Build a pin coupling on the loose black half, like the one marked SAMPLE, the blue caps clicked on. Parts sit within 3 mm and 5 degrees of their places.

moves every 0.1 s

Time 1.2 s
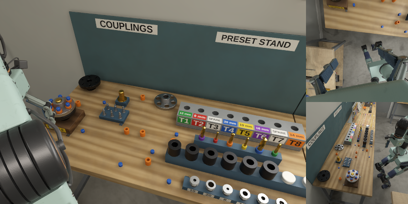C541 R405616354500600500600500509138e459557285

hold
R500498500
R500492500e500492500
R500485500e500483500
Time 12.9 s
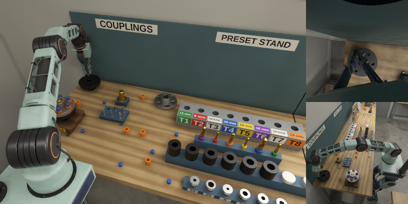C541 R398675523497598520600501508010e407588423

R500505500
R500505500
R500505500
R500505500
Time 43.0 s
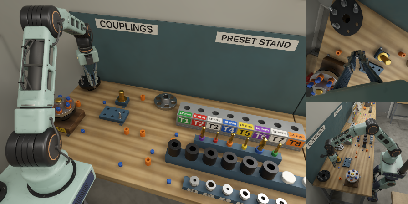C541 R416667485499600499590501543010e418557405

R474508536
R477508532
R481509527
R486509520
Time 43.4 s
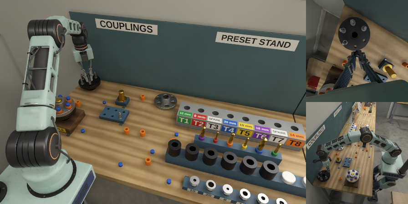C541 R406671498499600499590501543010e413571415

R492508512
R496506507
hold
hold
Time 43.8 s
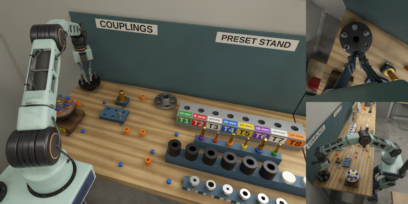C541 R404673501499600499590501543010e412575418

hold
R500500500
hold
R500501500
R500502499
R500504499
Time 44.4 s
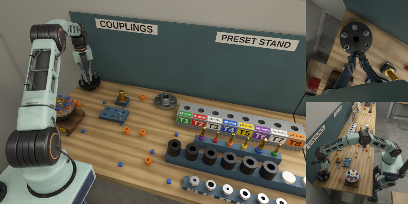C541 R404673501499600500590501543010e412575418

R500505500
R500505500
R500505500
R500505500
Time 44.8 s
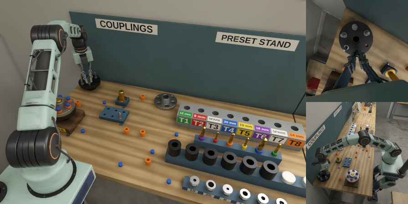C541 R404675501499600500590501543010e412576418

R500505500
R500505500
R500505500
R500505500
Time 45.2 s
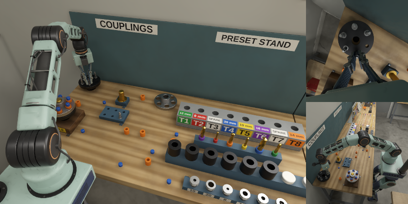C541 R404678501499600500590501543010e412577419

R500505500
hold
hold
R500502500500500500513
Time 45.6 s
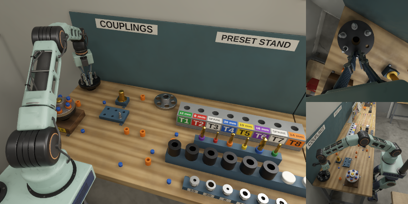C541 R404679501499600500590501543010e412577419

hold
hold
hold
R500497500
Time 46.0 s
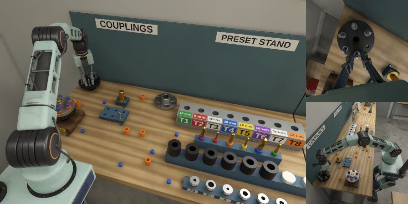C541 R404679501499600500590501543024e412578419

R500490501
R500480500
R502469497500502500500
R508467490500503500500
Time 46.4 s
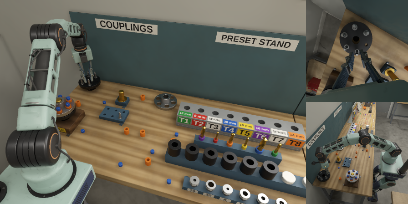C541 R404671500499600500591501542024e412574417

R520479476499505500500e505469481
R530494465499505500504e509466476
R534501461500505500500
R535502460500506500500
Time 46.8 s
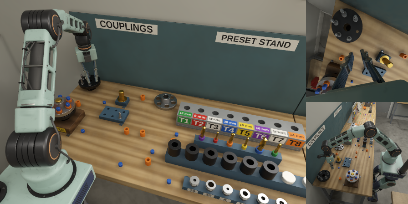C541 R416666487499600500594501535028e416559407

R534504460499506500500
R533506460499505500500
R533507460499505500500
R534507460499506500500
